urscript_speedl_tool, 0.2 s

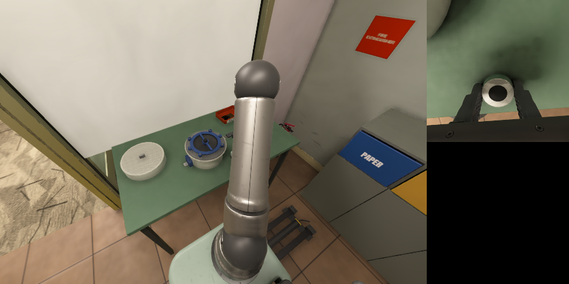R 144 709 497, 0 100 0, 87 0 50, 41. Base. Camera 722, 0 73 68, 100 0 0

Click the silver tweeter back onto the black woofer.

speedl(in_tool([0.000, 0.000, -0.034, 0.00, 0.00, 0.00]), a=5)
rq_move(184)
set_base([0.000, 0.000, 0.00])
